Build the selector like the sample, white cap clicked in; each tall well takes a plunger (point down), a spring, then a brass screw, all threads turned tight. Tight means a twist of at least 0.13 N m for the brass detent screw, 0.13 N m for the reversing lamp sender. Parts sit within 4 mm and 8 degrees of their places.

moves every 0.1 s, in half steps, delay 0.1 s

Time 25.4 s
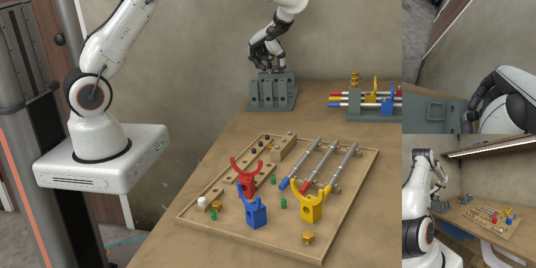C525 R548612612515598514433500574009t525544655i525588657m509561605r486557593l470555585e472519545

R496498500500508500500i501495500
R497498499499536498500i501494500
R499498498499568498500t501510497i502492496m500501498r500500499l501500499
R498496496501582497500t502520492i503484490m500500496r500500496l501500496
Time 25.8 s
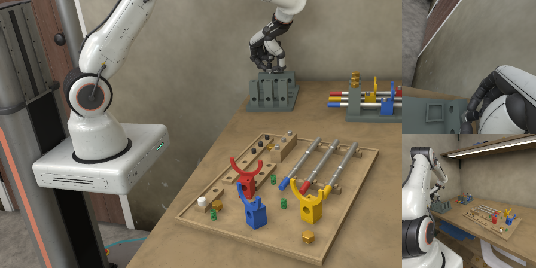C525 R548612612517598510448500586010t524541655i526584658m509561605r486557593l470555584e466513543

R498496496501584497500t503527488i504478486m500500495
R498496496500578496500t503524488m500500495r500500496l501501496
R497494497500572496500t503525489i504477486m500500495r500500496l501501496
R497494497500562496500m500500496r500500496
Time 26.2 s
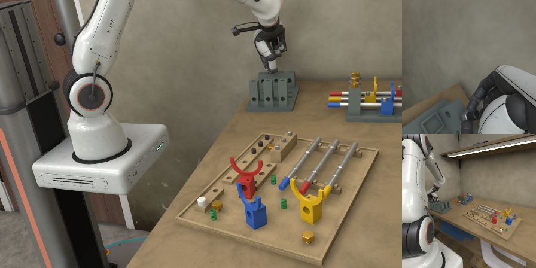C525 R549612611519598497514501599005t525546654i526583657m509562598r486557588l470556579e453503540

R497494497500550496500i504476486m500500496r499501496l500501497
R497494497500542496500m500500496r499501496l500501497
R497494497498538496500t502523489m500500496r499501496l500501497
R497496497498536496500m500501496r500501496l500501497
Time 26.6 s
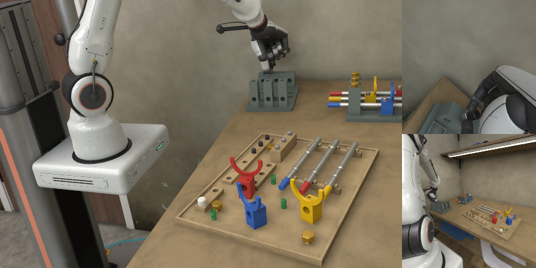C525 R549612610517598491544500590005t525547654i526584657m509562593r486558584l470558575e446500540

R497496497498532496500
R497494497499530498500m500502498r500502498l500501498
R497494497499528498500
R497496499499528498500
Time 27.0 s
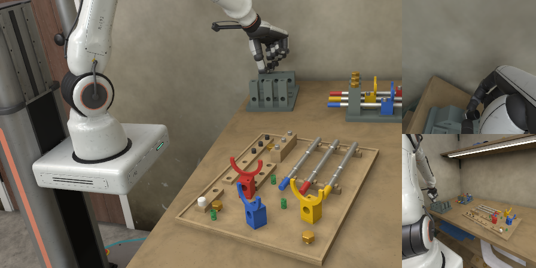C525 R549612610515598487565501576005t525547654i526584657m509564590r486559580l469559573e444500541

R497496499499530498500m500500499r499502499
R497494497499532498500
R497494497497534497500
R497494497497540499500
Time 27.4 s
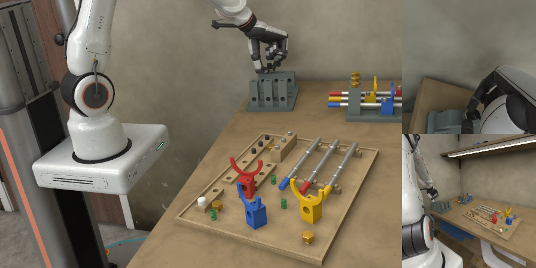C525 R548612610511598484581501559006t525547654i526584657m509564589r485561579l469559572e443500543

R497494497499548498500
R497494497498554496500
R497494499497542497500
hold
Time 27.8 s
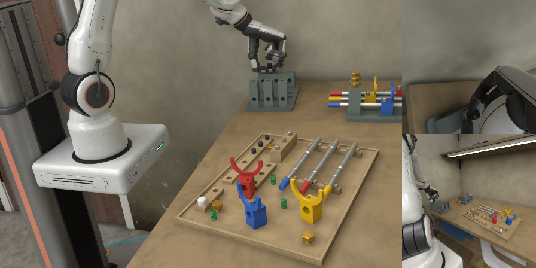C525 R548612609505598481596500526006t525547654i526584657m509564589r485561579l469559572e444502548

R497494499499504498500
hold
hold
Rt502522490i504477486
